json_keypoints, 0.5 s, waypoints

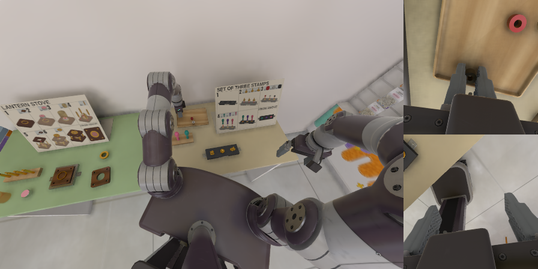R 303 -255 276, 1 0 -100, 0 -100 0, 94. L 522 366 27, 2 0 -100, -85 -53 -1, 17. Base. Camera 6 23 782, 47 17 -87, 33 -94 0
{"right": {"points": [302.1, -255.1, 396.1, 303.4, -197.7, 276.3, 303.4, -311.7, 275.8]}, "left": {"points": [520.3, 365.5, 147.0, 506.4, 355.9, 26.8, 537.8, 375.5, 27.3]}, "base": [0.0, 0.0, 0.000]}

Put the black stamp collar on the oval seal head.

{"right": {"points": [301.5, -255.2, 396.3, 302.8, -197.7, 276.5, 302.8, -311.7, 276.0]}, "left": {"points": [497.1, 289.0, 203.0, 485.5, 278.7, 82.9, 510.3, 299.7, 83.1]}}
